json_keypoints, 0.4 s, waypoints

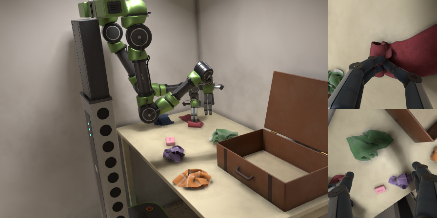R 436 -256 252, 7 0 -100, -67 -74 -5, 126, tips 0 -75 146, 12 74 147, -12 74 147. L 541 119 38, -24 -31 -92, 58 72 -39, 0, tips 0 10 143, 12 -3 145, -12 -3 145. Base. Camera -457 -1692 815, 38 87 -31, 90 -42 -9
{"right": {"points": [428.2, -257.0, 371.5, 485.5, -202.6, 255.4, 387.0, -310.3, 248.3], "thumb": [0.0, -74.7, 145.6], "index": [11.5, 73.6, 146.5], "middle": [-11.5, 74.0, 147.0]}, "left": {"points": [570.5, 156.2, 148.1, 547.0, 126.6, 33.8, 535.5, 112.2, 41.6], "thumb": [0.0, 10.4, 143.3], "index": [11.5, -3.5, 145.2], "middle": [-11.5, -3.5, 145.4]}, "base": [0.0, 0.0, 0.000]}

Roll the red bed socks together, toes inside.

{"right": {"points": [428.2, -256.8, 371.5, 485.6, -202.5, 255.4, 387.1, -310.2, 248.3], "thumb": [0.0, -74.9, 145.3], "index": [11.5, 72.9, 147.2], "middle": [-11.5, 74.4, 146.8]}, "left": {"points": [570.2, 155.2, 151.9, 565.7, 149.3, 30.1, 538.5, 115.3, 41.0], "thumb": [0.0, 21.5, 145.6], "index": [11.5, -20.4, 146.6], "middle": [-11.5, -20.5, 146.5]}, "base": [0.2, 0.1, 0.000]}
